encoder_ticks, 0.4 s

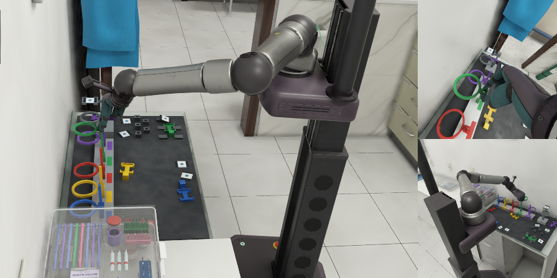R joints -62 88 -70 86 52 43 84, 615 82 967, 28 5 -96, 14 -99 -1, 4, tips 15 32 124, 16 57 125, 7 45 63, -11 43 56, -22 42 51. Torso joints 853. Base. Camera 403 1453 1812, -7 -84 -54, -100 2 9
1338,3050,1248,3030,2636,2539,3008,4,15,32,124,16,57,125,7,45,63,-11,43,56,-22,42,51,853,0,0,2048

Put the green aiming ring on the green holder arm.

1354,3058,1249,2999,2614,2574,3003,0,17,47,119,18,43,120,7,45,63,-11,43,56,-22,41,51,853,0,0,2048
